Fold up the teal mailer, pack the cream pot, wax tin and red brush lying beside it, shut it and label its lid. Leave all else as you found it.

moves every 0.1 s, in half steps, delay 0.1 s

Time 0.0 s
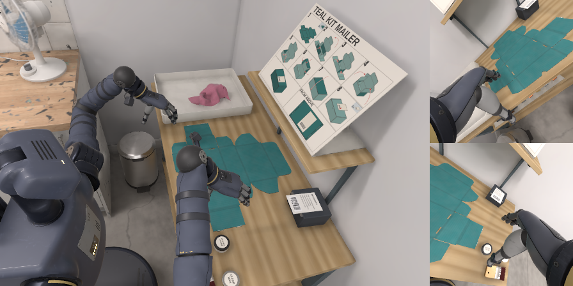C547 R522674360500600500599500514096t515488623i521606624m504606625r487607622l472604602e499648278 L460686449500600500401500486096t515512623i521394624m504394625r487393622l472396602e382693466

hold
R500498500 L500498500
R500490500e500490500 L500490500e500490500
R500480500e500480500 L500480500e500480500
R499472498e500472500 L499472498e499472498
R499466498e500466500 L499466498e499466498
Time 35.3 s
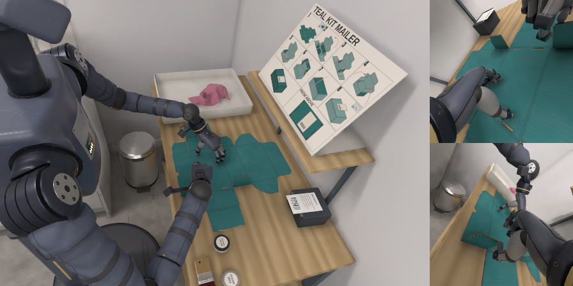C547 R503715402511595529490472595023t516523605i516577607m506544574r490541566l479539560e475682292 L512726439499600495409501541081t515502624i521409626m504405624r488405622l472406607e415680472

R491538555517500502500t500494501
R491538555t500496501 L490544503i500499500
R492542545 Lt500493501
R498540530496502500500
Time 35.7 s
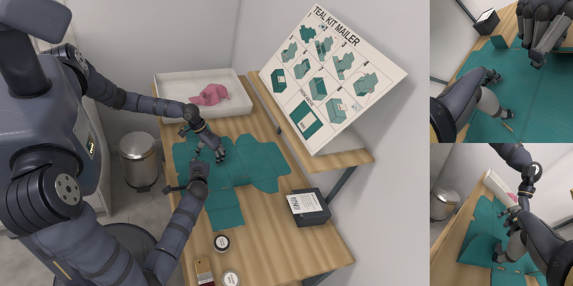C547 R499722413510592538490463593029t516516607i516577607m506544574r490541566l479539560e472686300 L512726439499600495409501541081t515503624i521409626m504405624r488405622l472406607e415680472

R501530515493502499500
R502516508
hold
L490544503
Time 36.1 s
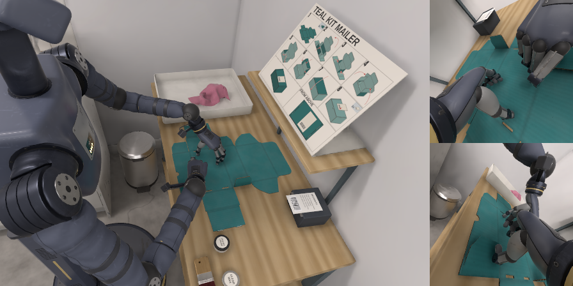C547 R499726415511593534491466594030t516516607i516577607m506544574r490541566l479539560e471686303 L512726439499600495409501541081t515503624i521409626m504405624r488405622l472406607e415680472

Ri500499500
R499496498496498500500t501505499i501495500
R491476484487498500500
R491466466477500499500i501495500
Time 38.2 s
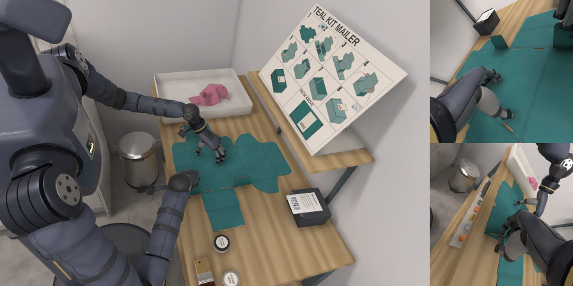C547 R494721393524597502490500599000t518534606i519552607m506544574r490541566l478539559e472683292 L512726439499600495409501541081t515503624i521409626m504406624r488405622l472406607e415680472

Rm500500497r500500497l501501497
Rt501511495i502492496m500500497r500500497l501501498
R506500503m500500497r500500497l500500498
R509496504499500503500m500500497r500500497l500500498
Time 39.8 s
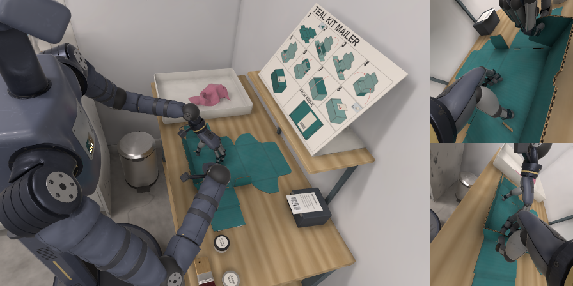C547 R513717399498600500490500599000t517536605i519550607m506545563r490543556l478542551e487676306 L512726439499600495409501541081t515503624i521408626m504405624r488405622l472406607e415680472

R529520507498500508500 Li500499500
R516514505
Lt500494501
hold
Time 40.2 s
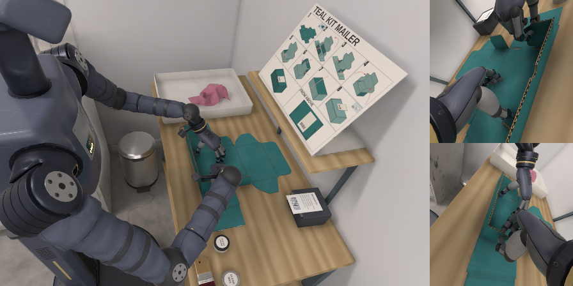C547 R517719400493600499490500599000t517536605i519550607m506545563r490543556l478542551e488676308 L512726439498600495409501541081t515503624i521408626m504405624r488405622l472406607e415680472

Rt502509496 Lt500492501i500501500
Rt501504498i501496497
Rt500499500i500500501
Rt500498500i500502500
Rt500497500i499503500
R506506503t500496502i499504500 Lm500502502
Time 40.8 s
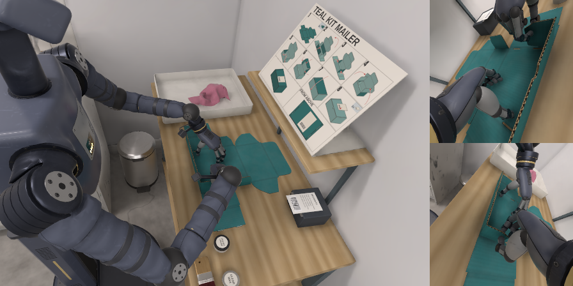C547 R517719400494600499490500599000t517534605i519551607m506545563r490543556l478542551e488676308 L512726439498600495409501541081t515503624i521408626m504405624r488405622l472406607e415680472

Rt499492500i498512500m500499503r500498502l500499502 Lt500493501
Rt499486501i498519500m500500504r500499504l501498503 Li500499500
Rt498485503i497521500m500500506r500497504l501497504 Lm500501502
Rt498491501m500500506r500499506l501499505 Lt500494501
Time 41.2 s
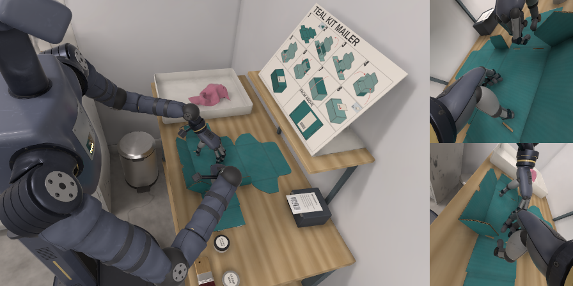C547 R517719400494600499490500599019t516522607i517568607m506544566r490542559l478540554e488676308 L512726439498600495409501541081t515503624i521408626m504406624r488405622l472406607e415680472

Rt499497499i499506500m500500506r500500504
Rm500499505r500500504l500500503
Rt501500499 Lt500493501
Rm500500501r500500502l500500502
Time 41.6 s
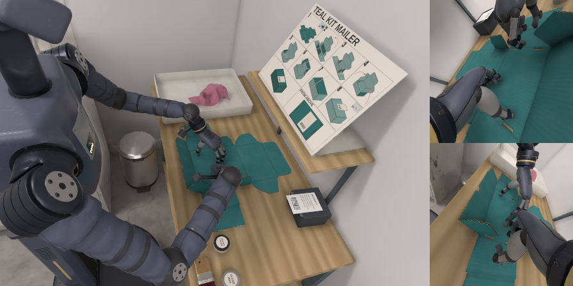C547 R517719400494600499490500599028t515517607i516577607m506543574r490540565l479539559e488676308 L512726439498600495409501541081t515503624i521408626m504406624r488405622l472406607e415680472

Rr500500501
R506496503r500500501 Li500501500
R506486503
R511466492501502497500
R520448473505502493500
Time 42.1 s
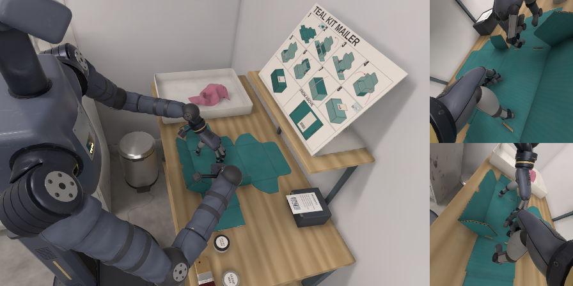C547 R517717399494600499490500599029t516517607i516577607m506544574r490540566l479539560e489675307 L512726439498600495409501541081t515503624i521408626m504406623r488405622l472406607e415680472

R530456450508502489500
R535484429505502488500 Lt500494501i500499500
R536510419505502488500
R538528418506502490500
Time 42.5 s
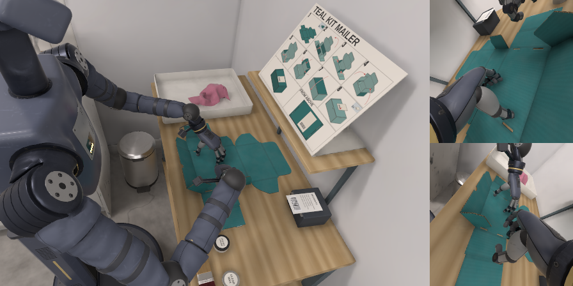C547 R523709387503600504492496600029t516517607i516577607m506544574r490540566l479539560e487673293 L512726439498600495409501541081t515503624i521408626m504406623r488405622l472406607e415680472

R536540424506502490500
R536548428505502488500
R535562443505502488500 Lt500493501i500501500
R532578462506502490500
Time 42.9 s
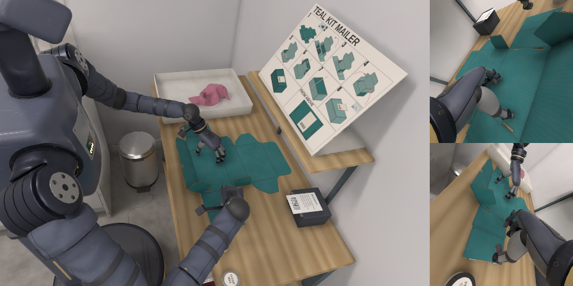C547 R530717370512599509493492599029t516517607i516577607m506544574r490540566l479539560e480673281 L512726439498600495409501541081t515503624i521408626m504406623r488405622l472406607e415680472

R523572483504502491500 Lt500492501
R512550498
R506530506
R502516512 Lt500493501i500499500
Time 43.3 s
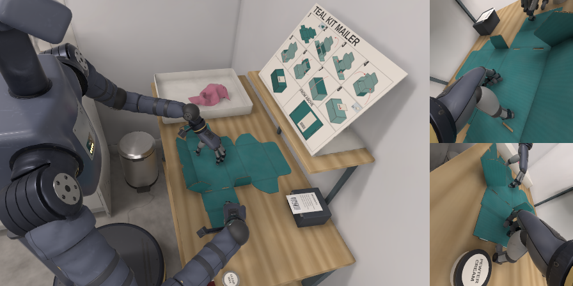C547 R534730367517598511493490599029t516517607i516577607m506544574r490540566l479539560e477675282 L512726439498600495409501541081t515503624i521408626m504406623r488405622l472406607e415680472

R501508515 Lt500494500
R500506521
R499502519t501500500
R500496516 Lt500495501
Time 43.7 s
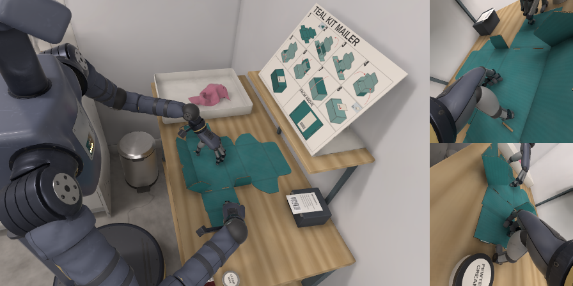C547 R533730368517598511493490599030t515515607i516577607m506544574r490540566l479539560e477676283 L512726439499600495409501541081t515503624i521408626m504405623r488405622l472406607e415680472

R501490515
R501484515 Lt500495501
R500478516504500503500t502504498 Lt500495501i500498500
R501472518508500502500
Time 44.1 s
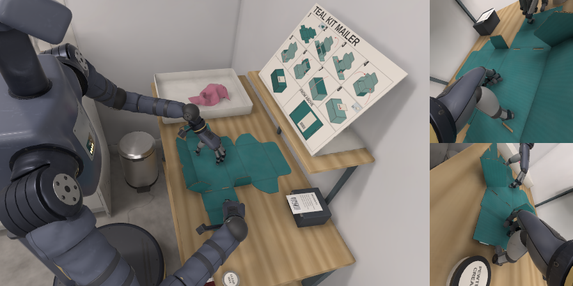C547 R533728369517598511493490599032t515514608i516577607m506544574r490540566l479539560e478675282 L512726439499600495409501541081t515504624i521408626m504406623r488405622l472406607e415680472

R499464523513500502500
R495460528519500501500t501505497 Lt500496501
R492458536524500503500t501506497
R491460543527500504500t501506497
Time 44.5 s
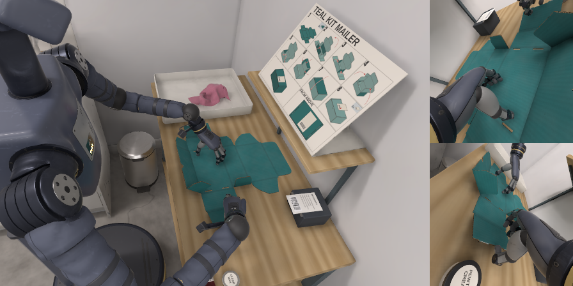C547 R533719371517596521493480598031t516515607i516577607m506544574r490540566l479539560e477675280 L512726439499600495409501541081t515504624i521409626m503406624r488405622l472406607e415680472

R491474546526498506500 Lm501500502
R491494543521492509500
R493510538512492509500
R496524534t501498500 Lt500495501
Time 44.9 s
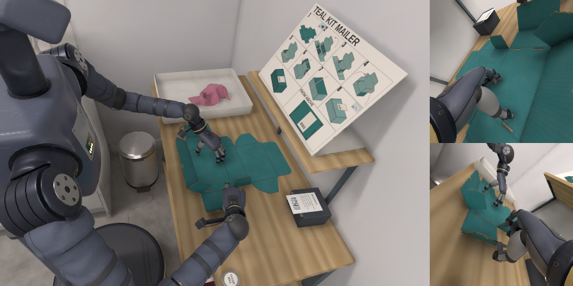C547 R530712378512592537491464593023t516522604i516577607m506544574r490540566l479539560e476677283 L512726439499600495409501541082t515503624i521407626m503405623r488405622l472406607e415680472

R495534530t501495501 Lt500493501i500501500m501501502
R496542522t501492503 Lt501493501
R498532522t501488504 Lt501491501i500502500m501503502
R500486525t500493502 Li500502500
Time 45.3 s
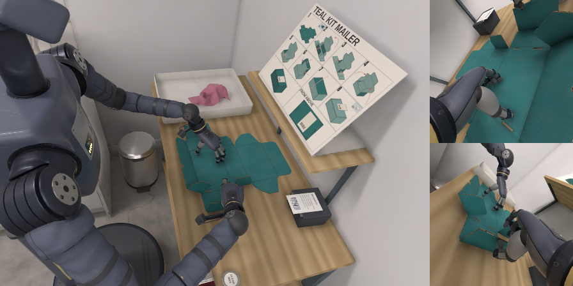C547 R528716383510592537491464593027t517518606i516577607m506544574r490540566l479539560e476679287 L512726439498600495409501541081t515503624i521408626m504405623r488405622l472406607e415680472

R495460530493500499500 L490544503t500492501i500501500m500502502
R491456539477500499500t499498500 Lt500493501i500499500m500501502
R489460551465500498500 Lt500494501
R488464559462500498500t499501499 Lt500495501
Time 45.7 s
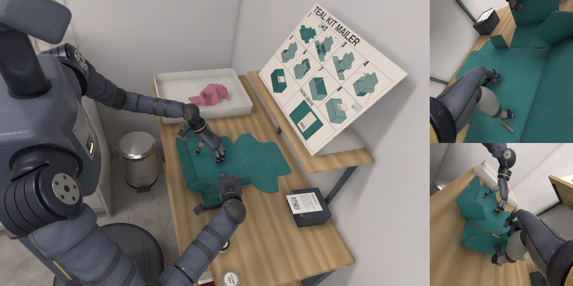C547 R527709388511595531490470595032t517513608i516577607m506544574r490540566l479539560e480676288 L512726439499600495409501541081t515503624i521408626m504406623r488405622l472406607e415680472

R487472564462500498500
R484480568462500498500t500502499 Lt500495500
R483492570461500496500t500502499 Lm500500502
R482502573461500496500
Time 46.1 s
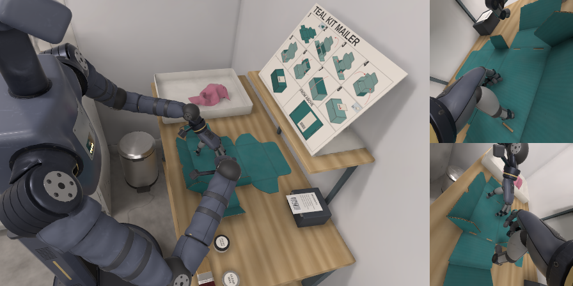C547 R522702401514599500490501599030t516515607i516577607m506544574r490540566l479539560e494670309 L512726439499600495409501541081t515504624i521408626m504406623r488405622l472406607e415680472

R488504559472500499500 L488544504t500495501
R497504529488500499500 Li500499500
hold
Li500499500
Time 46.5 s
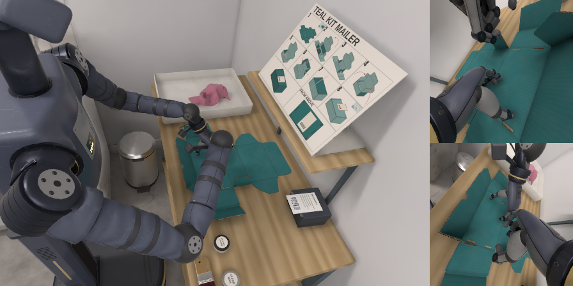C547 R519702409516597484490518598029t516517607i516577607m506544574r490540566l479539560e496667320 L512726439499600494409501541082t515503624i521408626m504406623r488405622l472406607e415680472

Lt500496501
R511496478508500502500
R521482439520500503500
R530478407530500505500
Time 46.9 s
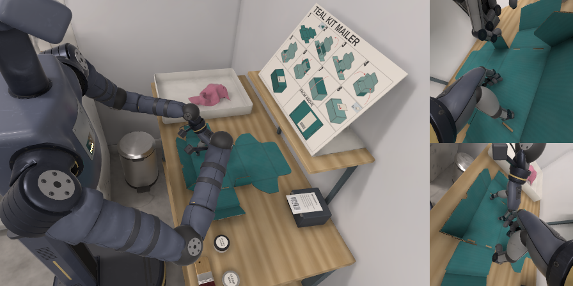C547 R520701406515598488490513599029t516517607i516577607m506544574r490540566l479539560e495668311 L512726439498600494409501541082t516503624i521408626m504406623r488405622l472406607e416680472

R531482397534498504500 Li500499500
R530502400534500504500
R531526406534500504500e437514395
R530546409532500505500e432516412
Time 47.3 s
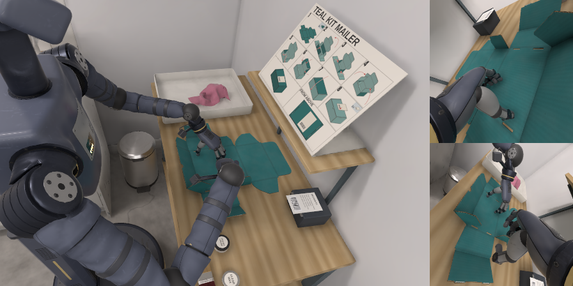C547 R525699385513598513490488599029t516517607i516577607m506544574r490540566l479539560e485671286 L512726439499600495409501541082t515503624i521408626m504406623r488405622l472406607e415680472

R530556411532500505500e434514431
R531570431534500504500
R531586461533500503500
R523580488524500503500
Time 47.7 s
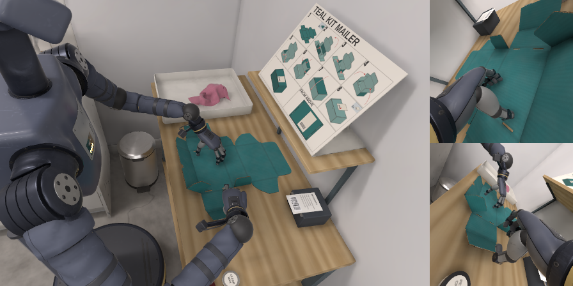C547 R531711368510592538490463592029t516517607i516577607m506544574r490540566l479539560e473676277 L512726439499600495409501541082t515503624i521408626m504406623r488405622l472406607e415680472

R511556508
R501534522
R496520534
R492500545
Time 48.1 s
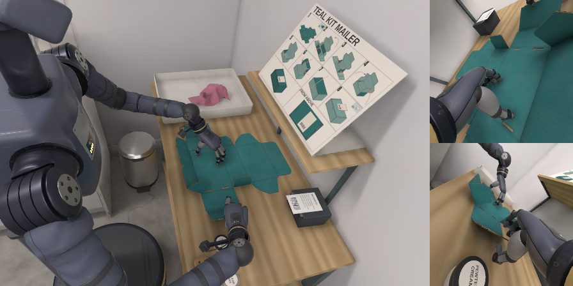C547 R532720369509589545491456589029t516517607i516577607m506544574r490540566l479539560e471679281 L512726439498600494409501541082t515503624i521408626m504406623r488405622l472406607e415680472

R492476552
R490474553496500500500
R491488550488500499500
R493486542488500499500
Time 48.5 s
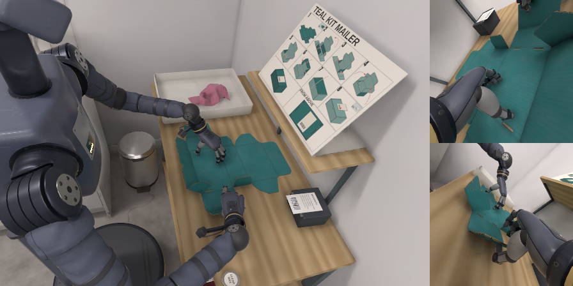C547 R529717380509590543490458590029t516517607i516577607m506544574r490540566l479539560e474680286 L512726439498600495409501541082t515503624i521408626m504406623r488405622l472406607e415680472

R496472534493500499500
R495462532488500499500
R492458540475500500500
R489460551465500498500t501500500
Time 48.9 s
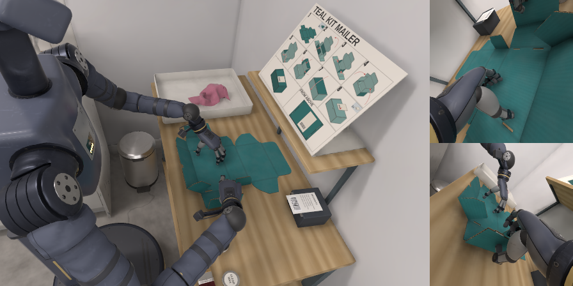C547 R527712386510593536490465593029t516516607i516577607m506544574r490540566l479539560e477678287 L512726439499600495409501541082t515503624i521408626m504406623r488405622l472406607e415680472

R487464559462500498500
R484472563462500498500
R484480568462500498500
R485492569462500498500
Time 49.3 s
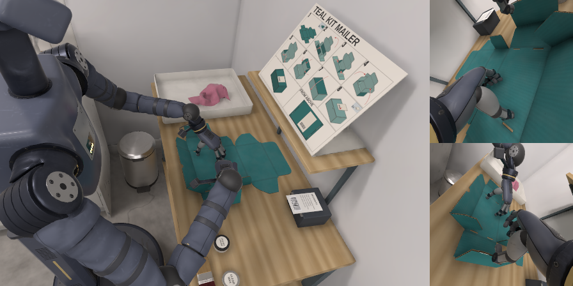C547 R522703398513599507489494599029t517516607i516577607m506544574r490540566l479539560e491672304 L512726439499600495409501541082t515503624i521408626m504406623r488405622l472406607e415680472

R484500572462500498500
R487504557471500497500t499500500
hold
hold
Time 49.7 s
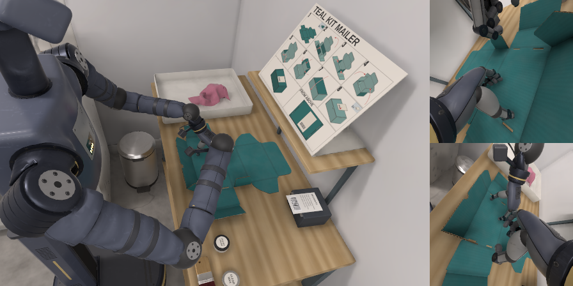C547 R518702409515598484490517598029t516516607i516577607m506544574r490540566l479539560e496667320 L512726439498600494409501541082t515503624i521407626m504406623r488405622l472406607e416680472

hold
hold
hold
R504504507
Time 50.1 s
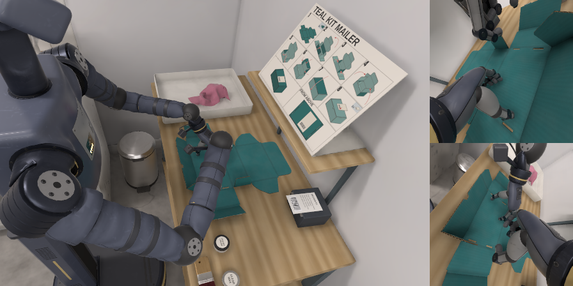C547 R518702409515598485490517598029t516516607i516577607m506544574r490540566l479539560e496668319 L512726439498600495409501541082t515503624i521408626m504406623r488405622l472406607e415680472

hold
hold
R507502496502500499500
R516492462512500501500
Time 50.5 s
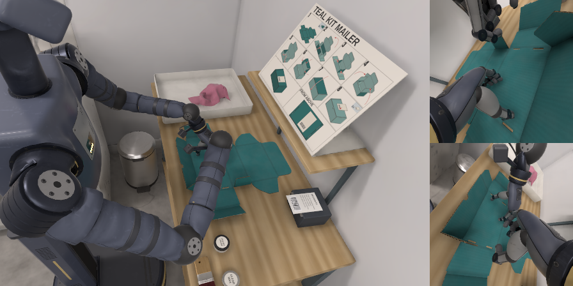C547 R518702409515598485489517598029t516516607i516577607m506544574r490540566l479539560e496668320 L512726439498600495409501541082t515503624i521408626m504406623r488405622l472406607e415680472

R526482425524500503500
R532480403532500505500
R532488399532500505500
R532512403532500505500
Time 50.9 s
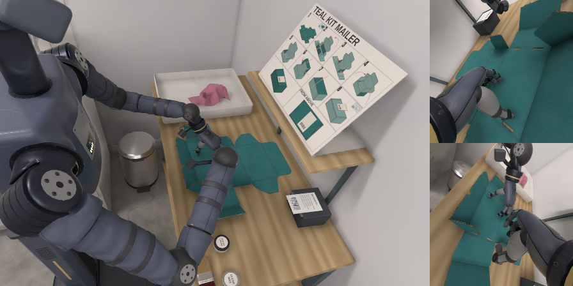C547 R523698393514599504489498599029t516516607i516577607m506544574r490540566l479539560e490670295 L512726439499600495409501541082t515503624i521407626m504406623r488405622l472406607e415680472

R532534408534500504500
R531550411533500503500
R532558417531500504500
R532574442532500505500
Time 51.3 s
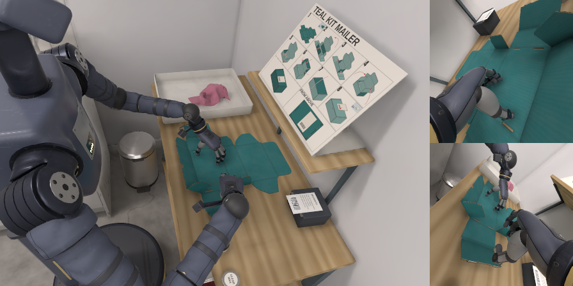C547 R528704374512595528489473596029t516516607i516577607m506544574r490540566l479539560e477672276 L512726439498600495409501541082t515503624i521407626m504406623r488405622l472406607e415680472

R530586471531502504500
R519572497519502501500
R507546512
R499526528
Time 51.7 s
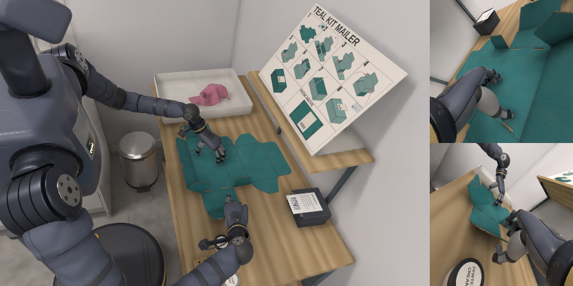C547 R532718368510589545491456589029t516516607i516577607m506544574r490540566l479539560e471678280 L512726439498600494409501541082t515503624i521407626m504406623r488405622l472406607e415680472

R494516540
R492492548
R491474550
R491478550491500500500
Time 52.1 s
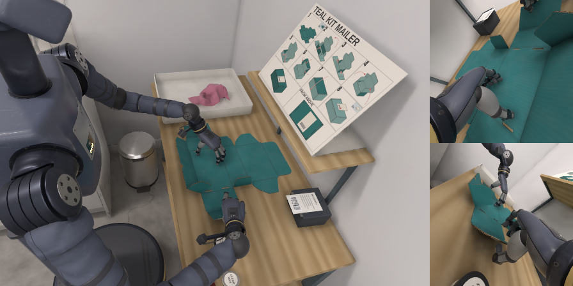C547 R530719376510589544491457590029t516516607i516577607m506544574r490540566l479539560e472679283 L512726439499600495409501541082t515503624i521407626m504406623r488405622l472406607e415680472

R492490549486500499500
R494482540
R495466532494500501500
R492460536482498501500t501500500
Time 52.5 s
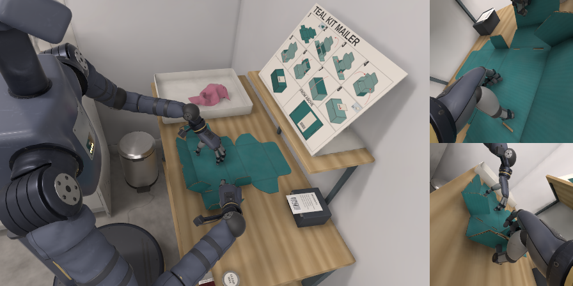C547 R527714384511592538491463592029t515516607i516577607m506544574r490540566l479539560e476678286 L512726439498600494409501541082t515503624i521407626m504406623r488405622l472406607e415680472

R490460544470498498500
R488462554464500497500
R485468560462502498500t501501499
R486476567462502498500
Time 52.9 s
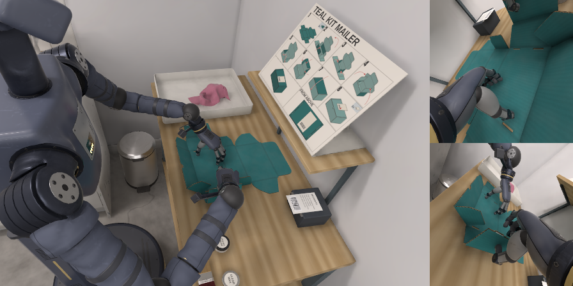C547 R524706391512597521489480597030t516516607i516577607m506544574r490540566l479539560e485674292 L512726439499600495409501541082t515503624i521408626m504406623r488405622l472406607e415680472

R485484569462500498500t500501499
R482494573462500498500
R483502570465500498500
R492504545478500498500
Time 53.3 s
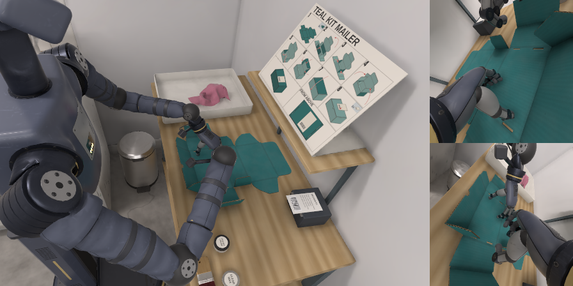C547 R519702406515598490490511599028t516517606i516577607m506544574r490540566l479539560e496668317 L512726439499600495409501541082t515503624i521407626m504406623r488405622l472406607e415680472

Rt500499500
R505504502
hold
hold
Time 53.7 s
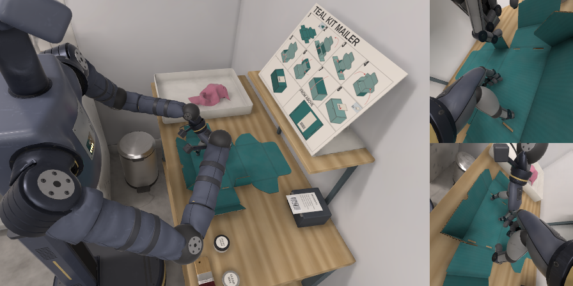C547 R518702409516597484490518598029t516517607i516577607m506544574r490540566l479539560e496667320 L512726439499600495409501541082t515503624i521407626m504406623r488405622l472406607e415680472

hold
R513498470513500502500t501508500i501492501
R524492435527498504500t500505500i500497500l500500499
R530492416532498505500t500511497i501490496m500500498r500500498l500500498
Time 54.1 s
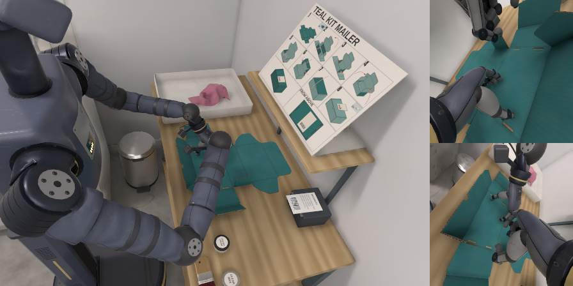C547 R519702407516598488490514598026t517518607i516575608m506544574r490540566l479539560e496668316 L512726439498600494409501541082t516503624i521407626m504406623r488405622l472406607e416680472

R529492419532498505500t500501500i501495500m500500501r500499500l501500500
R526496422532498505500m500500501r500500501 Lt500495501
R527502424532498505500t501500501i500499502r500500501l500500501
R527512424532498505500t501503500
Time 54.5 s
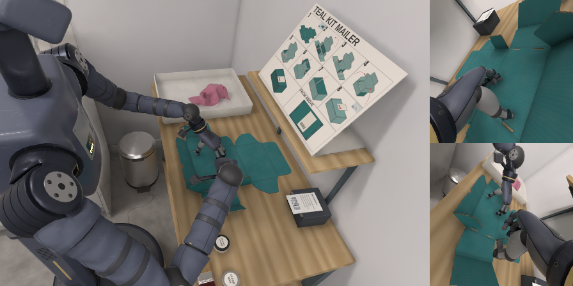C547 R524699388512598515488486598017t517524607i517567608m506544574r490540566l479539560e486671288 L512726439498600494409501541082t515503624i521407626m504406623r488405622l472406607e415680472

R527522424532496505500t500505498i501494498m500500499r500500499l500500499 Lt500494501i500501500m500501502
R527528424532496505500t501513495i502487494m500500497r500500497l500500497 Lt500492501
R527534429531498506500t500501500i500501500m500500501r499500500l501500500 Li500502500
R524546447532500505500t500497502m500500501r500500501l500500501
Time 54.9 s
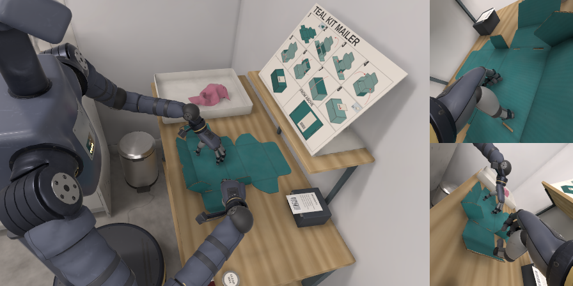C547 R529702372508592539487462592003t518533604i519558604m506544572r490540564l479539558e476672275 L512726439498600495409501541082t515503624i521407626m504406623r488405622l472406607e415680472

R520558469530498505500 Li500501500
R509556500518498504500 Lt500493501
R500546525 Lt500494501
R497540536 Lt500495500i500499500
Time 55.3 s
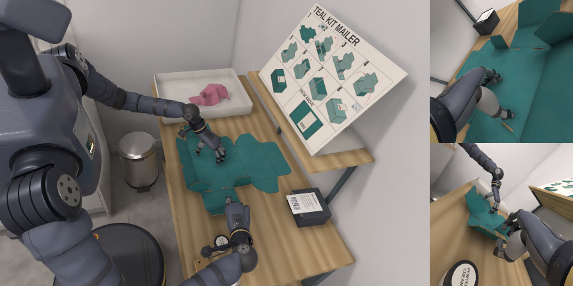C547 R531713367505583555487446583012t517528606i518566607m506544574r490540566l478539559e470678279 L512726439498600495409501541082t515503624i521408625m504406623r488405622l472406607e415680472

R497538536
R500526525
Lt500496501
Lm500501502
